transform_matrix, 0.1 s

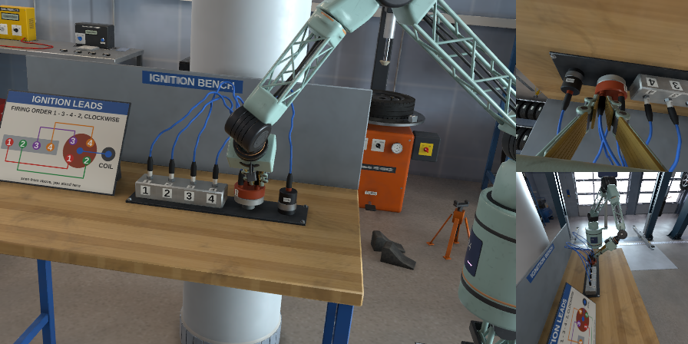R 800 44 123, 1 -76 -65, 100 0 1, 17. Base. Camera 604 1558 692, 12 -93 -34, -99 -15 7
matrix: 0.001 1.000 0.007 0.800 0.652 0.004 -0.758 0.044 -0.759 0.006 -0.652 0.123; gripper: 0.017
base: 0.000 0.000 0.000

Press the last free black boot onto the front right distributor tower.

matrix: 0.002 1.000 0.006 0.800 0.656 0.003 -0.755 0.044 -0.755 0.006 -0.656 0.112; gripper: 0.000
